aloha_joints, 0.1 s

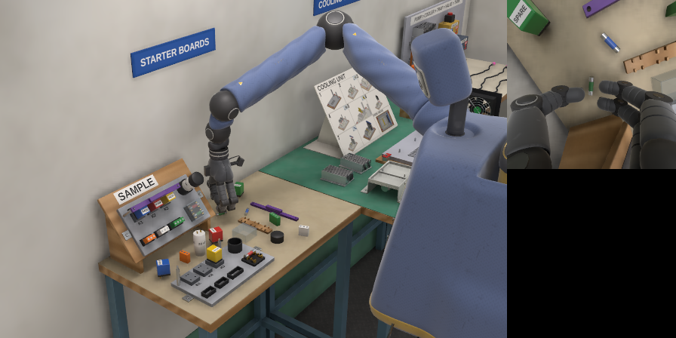R joints 116 18 -123 100 -62 20 19, 775 -37 32, 0 0 -100, -87 49 0, 20, tips 0 -22 159, 15 20 160, -15 20 160. Torso joints 580. Camera -344 1392 1069, 51 -74 -45, -83 -56 -1
[2.033, 0.318, -2.142, 1.744, -1.090, 0.356, 0.332, 0.13, 0.000, -0.022, 0.159, 0.015, 0.020, 0.160, -0.015, 0.020, 0.160, 0.580]

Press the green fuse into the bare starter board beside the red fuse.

[2.023, 0.317, -2.144, 1.745, -1.085, 0.344, 0.333, 0.13, 0.000, -0.022, 0.158, 0.015, 0.021, 0.160, -0.015, 0.021, 0.160, 0.580]
